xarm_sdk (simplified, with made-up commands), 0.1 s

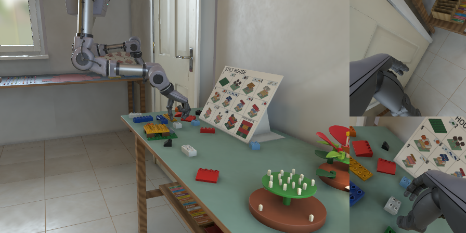R 398 -284 57, 0 1 -100, 95 32 0, 44, tips 15 18 124, 23 77 125, 5 76 125, -11 40 67, -27 37 60. L 218 358 152, -47 26 -85, -88 -3 48, 96, tips 15 12 123, 26 -105 124, 5 -106 125, -16 -106 122, -39 -101 104. Base. Camera 203 -1639 428, 13 96 -26, 99 -13 0
right.set_servo_cartesian([397.7, -284.3, 56.8, 179.9, -0.4, 108.7])
right.set_gripper_position(386)
right.move_thumb(14.7, 17.8, 124.3)
right.move_index(23.2, 76.6, 125.3)
right.move_middle(5.0, 76.2, 125.2)
right.move_ring(-11.3, 40.1, 66.5)
right.move_little(-26.9, 37.0, 59.7)
left.set_servo_cartesian([218.2, 358.0, 151.6, 150.7, 13.8, -96.0])
left.set_gripper_position(850)
left.move_thumb(15.0, 12.0, 123.1)
left.move_index(25.9, -105.4, 124.4)
left.move_middle(5.0, -106.2, 125.3)
left.move_ring(-16.1, -106.3, 121.7)
left.move_little(-39.4, -100.6, 104.0)
base.move(0.0, 0.0, 0.0)

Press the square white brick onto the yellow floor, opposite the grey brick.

right.set_servo_cartesian([398.7, -269.3, 39.8, 179.9, -0.3, 108.7])
right.move_thumb(14.8, 17.6, 124.3)
right.move_index(23.1, 76.7, 125.3)
right.move_middle(5.0, 76.4, 125.3)
right.move_ring(-11.3, 40.1, 66.8)
right.move_little(-27.1, 36.9, 59.7)
left.set_servo_cartesian([218.0, 358.0, 151.6, 150.6, 13.7, -96.0])
left.move_little(-39.7, -102.0, 103.2)
base.move(-0.1, -0.1, 0.0)
